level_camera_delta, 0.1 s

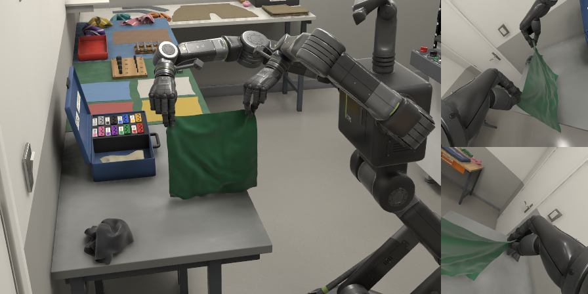R -155 684 1571, 1 95 -32, 1 -32 -95, 0, tips 16 43 124, 24 51 126, 5 45 124, -10 43 56, -22 42 51. L 83 671 1620, -18 97 -17, 69 25 68, 0, tips 15 -40 125, 24 -48 125, 8 -49 127, -10 -43 56, -22 -42 51. Base. Camera 1808, 0 44 90, 100 1 0

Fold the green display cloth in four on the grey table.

R500515473501503500500t501520492i496486495m500494496r500500500l500500500 L500515474502497498501t502480492i496508496m497512493r499501500l500500500 B500500500
